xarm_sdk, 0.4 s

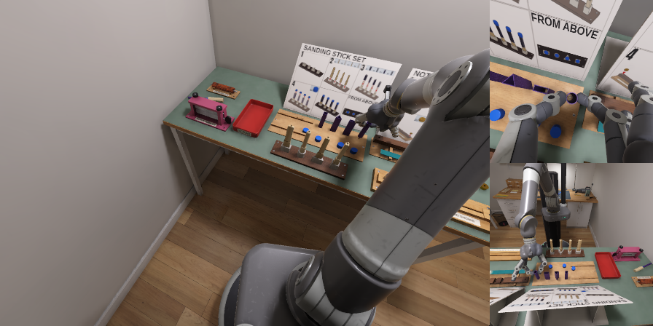R 715 -270 95, 49 -8 -87, -9 -100 4, 16, tips 0 -20 175, 30 107 170, 0 18 178, -30 107 170. Base. Camera 12 166 715, 57 8 -82, 13 -99 0
arm.set_servo_cartesian([714.8, -269.8, 95.1, 177.6, -29.9, -4.1])
arm.set_gripper_position(87)
arm.move_thumb(0.0, -20.4, 175.4)
arm.move_index(30.3, 106.5, 169.6)
arm.move_middle(0.0, 18.5, 177.5)
arm.move_ring(-30.3, 107.4, 170.2)
base.move(0.0, 0.0, 0.0)

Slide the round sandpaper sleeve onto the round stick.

arm.set_servo_cartesian([705.8, -247.8, 150.5, 177.6, -30.0, -2.5])
arm.set_gripper_position(7)
arm.move_thumb(0.0, -14.5, 173.0)
arm.move_index(30.3, 97.0, 174.8)
arm.move_middle(0.0, 8.2, 173.8)
arm.move_ring(-30.3, 97.7, 174.8)
